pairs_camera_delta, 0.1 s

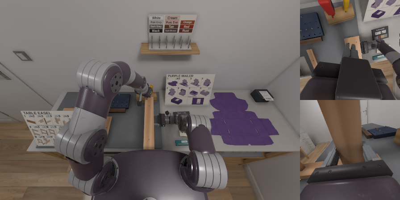R -2 161 923, -100 0 0, 0 -80 60, 70. L -23 -29 771, 15 26 95, 93 28 -22, 6. Base. Head -1 53. Camera 922, 0 -60 -80

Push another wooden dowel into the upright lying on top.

R: position x=-1 y=+0 z=+0 rotation rx=-0.6 ry=+0.1 rz=+0.1 grip=-10 | L: position x=+0 y=+0 z=+0 grip=-6 | base forward=+0 left=+0 turn_left=+0.0
